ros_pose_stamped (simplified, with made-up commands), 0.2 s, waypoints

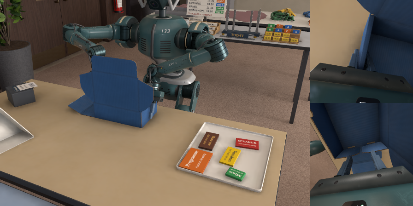R 446 -132 94, -3 -1 -100, 100 3 -3, 55. L 440 117 27, 46 4 -89, 4 -100 -2, 18. Base. Camera 1532 695 709, -80 -40 -45, -44 90 -1
right_pose: {position: {x: 0.4462, y: -0.1316, z: 0.0938}, orientation: {x: -0.695, y: -0.719, z: 0.014, w: 0.007}}
right_gripper: {position: 0.0552}
left_pose: {position: {x: 0.4403, y: 0.1171, z: 0.0265}, orientation: {x: -0.971, y: -0.019, z: -0.239, w: 0.013}}
left_gripper: {position: 0.0181}
base: {forward: 0.0000, left: 0.0000, turn_left: 0.000}

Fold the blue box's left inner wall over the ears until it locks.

right_pose: {position: {x: 0.4474, y: -0.1587, z: 0.0988}, orientation: {x: -0.766, y: -0.642, z: 0.013, w: 0.008}}
right_gripper: {position: 0.0152}
left_pose: {position: {x: 0.4421, y: 0.1163, z: 0.0172}, orientation: {x: -0.968, y: -0.022, z: -0.247, w: 0.020}}
